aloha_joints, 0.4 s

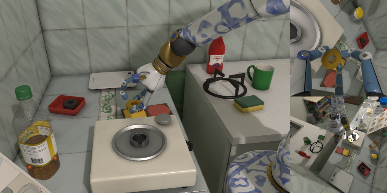R joints 103 -12 124 119 56 28 -7, 490 273 125, 42 45 -79, 90 -31 31, 45, tips 0 -37 147, 15 9 141, -31 21 147. Torso joints 505. Camera -135 630 552, 72 -48 -50, -56 -83 -1
[1.792, -0.207, 2.160, 2.078, 0.976, 0.493, -0.114, 0.32, 0.000, -0.037, 0.147, 0.015, 0.009, 0.141, -0.031, 0.021, 0.147, 0.505]

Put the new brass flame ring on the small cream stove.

[1.651, -0.059, 2.151, 2.108, 0.809, 0.590, -0.163, 0.22, 0.000, -0.021, 0.143, 0.015, 0.009, 0.141, -0.019, 0.000, 0.141, 0.505]
